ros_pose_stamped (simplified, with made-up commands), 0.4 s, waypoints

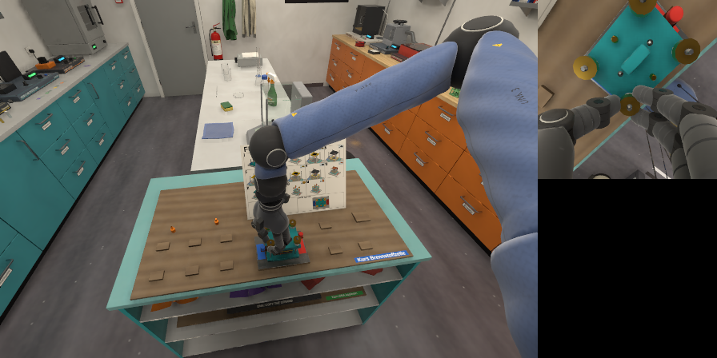R 536 -37 128, 1 0 -100, -71 -71 -1, 11, tips 0 -18 176, 15 15 177, -15 15 177. Base. Head -4 42. Camera 141 -9 756, 74 -5 -67, -6 -100 0
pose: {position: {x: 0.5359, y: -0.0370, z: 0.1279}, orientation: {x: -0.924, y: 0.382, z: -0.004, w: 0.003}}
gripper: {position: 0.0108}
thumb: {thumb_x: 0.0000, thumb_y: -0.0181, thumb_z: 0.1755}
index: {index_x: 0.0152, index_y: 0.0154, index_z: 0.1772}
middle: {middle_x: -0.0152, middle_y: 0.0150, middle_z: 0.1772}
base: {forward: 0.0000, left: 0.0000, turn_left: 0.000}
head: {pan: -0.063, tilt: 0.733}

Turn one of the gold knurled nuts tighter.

pose: {position: {x: 0.5367, y: -0.0389, z: 0.1287}, orientation: {x: -0.702, y: 0.713, z: -0.003, w: 0.004}}
gripper: {position: 0.0000}
thumb: {thumb_x: 0.0000, thumb_y: 0.0087, thumb_z: 0.1615}
index: {index_x: 0.0152, index_y: -0.0039, index_z: 0.1682}
middle: {middle_x: -0.0152, middle_y: -0.0034, middle_z: 0.1686}
head: {pan: -0.066, tilt: 0.733}
